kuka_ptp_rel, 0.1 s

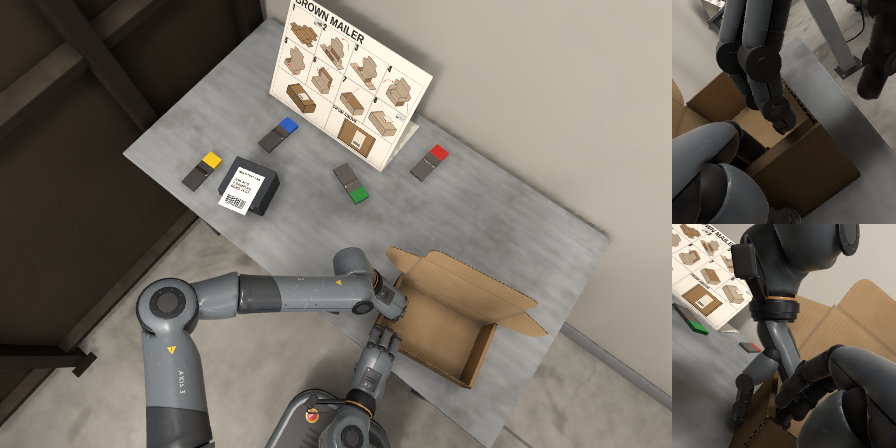R joints 24 16 -78 113 -41 -91 81, 429 89 885, 51 3 -86, 86 3 51, 52, tips 17 13 123, 27 81 124, 6 81 124, -16 81 121. L joints 64 64 -79 107 107 -43 -47, 515 105 826, 1 0 -100, -2 100 0, 3, tips 17 -41 121, 25 -60 124, 6 -61 124, -14 -61 120. Torso joints 630. Base. Camera 359 163 1827, 28 14 -95, 49 -87 1

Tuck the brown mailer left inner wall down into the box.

R: PTP_REL {A1 -0.05, A2 -0.11, A3 -0.08, A4 -0.50, A5 -0.09, A6 0.27, A7 0.29}
R: GRIP(51.3)
L: GRIP(0.5)
